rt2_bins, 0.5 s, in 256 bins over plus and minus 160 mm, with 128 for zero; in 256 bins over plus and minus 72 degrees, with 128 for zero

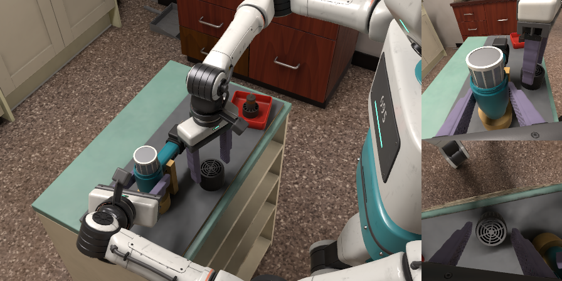R 441 -126 848, 0 0 -100, 69 73 0, 75. L 562 -54 885, -10 -85 -51, -99 12 0, 59. Base. Camera 333 553 1721, 10 -65 -75, -99 -12 -3

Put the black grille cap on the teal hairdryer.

0 129 128 112 128 128 128 185 128 128 128 128 128 128 157 128 128 128
